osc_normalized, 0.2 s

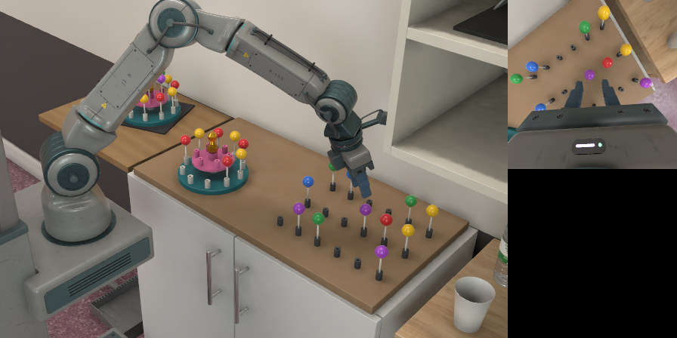R 486 -457 164, 28 -18 -94, -48 -88 2, 36. Base. Camera -565 -1136 976, 61 58 -53, 69 -72 1

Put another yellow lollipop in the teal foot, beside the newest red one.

[0.057, -0.291, -0.033, -0.025, -0.068, -0.097, 0.35, 0.000, 0.000, 0.000]
